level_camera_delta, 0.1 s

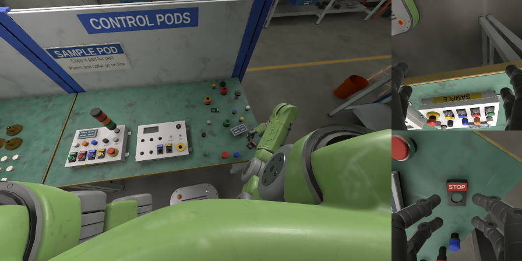R 348 714 302, -17 98 -12, 59 0 -81, 42, tips 18 -29 147, 18 29 147, -18 29 147, -18 -29 147. L -587 642 -47, 3 95 32, -99 0 10, 126, tips 18 74 147, 18 -74 147, -18 -74 147, -18 74 147. Base. Head -10 62. Camera 767, 0 88 47, 100 0 0

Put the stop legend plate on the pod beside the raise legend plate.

R500500500500500500499t500500500i500500500m500500500r500500500 L500500500500500500500 B500500500
